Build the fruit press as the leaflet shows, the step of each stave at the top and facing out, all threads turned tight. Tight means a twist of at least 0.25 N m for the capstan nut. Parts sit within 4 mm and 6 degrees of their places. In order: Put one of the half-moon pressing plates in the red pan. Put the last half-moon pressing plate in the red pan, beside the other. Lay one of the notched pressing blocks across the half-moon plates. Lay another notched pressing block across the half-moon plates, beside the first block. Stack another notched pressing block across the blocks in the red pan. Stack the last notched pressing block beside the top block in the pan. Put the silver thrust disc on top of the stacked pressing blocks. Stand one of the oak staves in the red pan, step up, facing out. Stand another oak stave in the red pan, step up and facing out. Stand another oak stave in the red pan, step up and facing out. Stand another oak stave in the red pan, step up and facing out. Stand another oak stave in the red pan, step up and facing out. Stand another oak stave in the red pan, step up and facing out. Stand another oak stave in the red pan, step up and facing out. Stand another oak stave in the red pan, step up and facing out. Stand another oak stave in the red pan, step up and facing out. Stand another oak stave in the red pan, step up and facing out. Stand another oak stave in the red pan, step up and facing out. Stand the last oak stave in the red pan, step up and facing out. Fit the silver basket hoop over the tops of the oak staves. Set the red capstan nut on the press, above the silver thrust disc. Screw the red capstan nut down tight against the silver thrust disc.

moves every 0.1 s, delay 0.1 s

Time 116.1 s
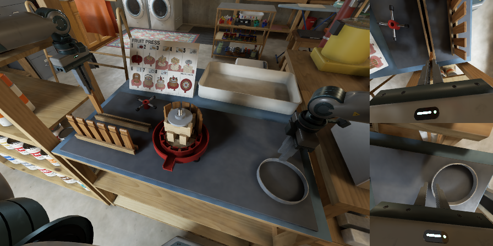C546 R593633333500600501471501404024e648540272 L396598393500600500460500409008e360533316 E517546

L557477472500536500500
L563482469500538500500
L566486468500539500500e513489512
L567489467499539500500e517486515
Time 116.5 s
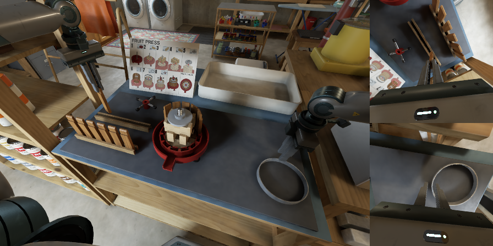C546 R593633333500600501471501404024e648540272 L412593386500600501432500427008e361531317 E517546

L567491467499539499500e520485517
L567492467499539499500e523484519
L567492467499539499500
L567492468500539500500
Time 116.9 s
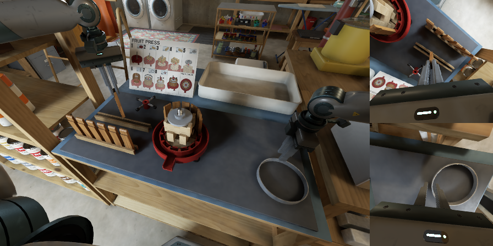C546 R593633333500600501471501404024e648540272 L435590376500600500406500466008e368525323 E517546

L567494468500540500500
L568495468500540499500e537484526
L568498469499537499500
L567500469499533499500
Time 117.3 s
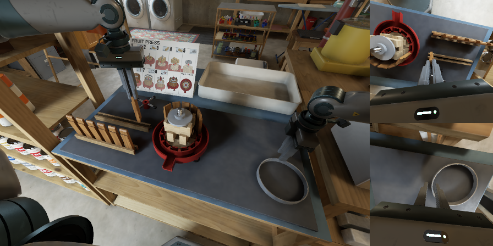C546 R593633333500600501471501404024e648540272 L455588366500600501400500508008e378520330 E517546

L563504472499525500500
L555506476500516500500
L542506481e534493518
L526504488e521494510
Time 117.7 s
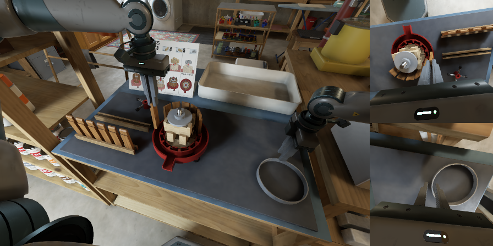C546 R593633333500600501471501404024e648540272 L472590359499600500404499529008e388518337 E517546

hold
hold
hold
hold
